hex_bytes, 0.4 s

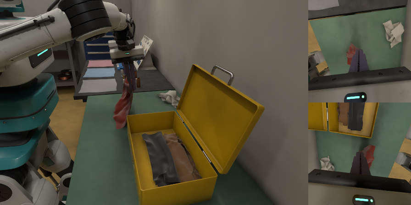R -86 301 719, 12 99 4, -97 12 -23, 3. L -142 301 938, 12 99 3, 97 -12 22, 3. Base. Camera 511, 1 46 89, 100 -3 0

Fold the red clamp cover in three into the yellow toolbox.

96C7A24B88C180D7FDFA06A38704C27367F07F9FFF800800800
